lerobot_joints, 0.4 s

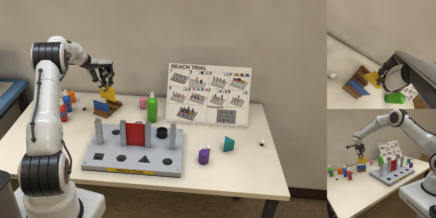R joints -24 47 70 -64 50 44, 824 205 918, 6 -30 -95, 99 -10 9, 0, tips 20 53 176, 31 73 178, 2 71 177, -14 60 80, -31 60 73. Torso joints 505. Base. Camera -450 -491 1736, 80 24 -56, 30 -95 2
{"j1.pos": -24.0, "j2.pos": 46.7, "j3.pos": 69.5, "j4.pos": -64.4, "j5.pos": 49.8, "j6.pos": 44.1, "grip.pos": 0, "thumb_x.pos": 20.4, "thumb_y.pos": 53.2, "thumb_z.pos": 176.4, "index_x.pos": 31.0, "index_y.pos": 73.1, "index_z.pos": 178.4, "middle_x.pos": 2.4, "middle_y.pos": 70.8, "middle_z.pos": 176.8, "ring_x.pos": -14.4, "ring_y.pos": 60.0, "ring_z.pos": 79.9, "little_x.pos": -31.1, "little_y.pos": 59.8, "little_z.pos": 72.6, "t1.pos": 505.1, "forward.pos": 0.0, "left.pos": 0.0, "turn_left.pos": 0.0}

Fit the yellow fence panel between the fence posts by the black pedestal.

{"j1.pos": -19.5, "j2.pos": 27.2, "j3.pos": 90.5, "j4.pos": -54.8, "j5.pos": 36.9, "j6.pos": 37.5, "grip.pos": 0, "thumb_x.pos": 22.9, "thumb_y.pos": 86.5, "thumb_z.pos": 162.5, "index_x.pos": 28.6, "index_y.pos": 54.6, "index_z.pos": 170.5, "middle_x.pos": 7.1, "middle_y.pos": 55.4, "middle_z.pos": 168.1, "ring_x.pos": -14.8, "ring_y.pos": 60.5, "ring_z.pos": 79.4, "little_x.pos": -30.6, "little_y.pos": 59.7, "little_z.pos": 72.5, "t1.pos": 505.0, "forward.pos": 0.1, "left.pos": -0.1, "turn_left.pos": 0.0}
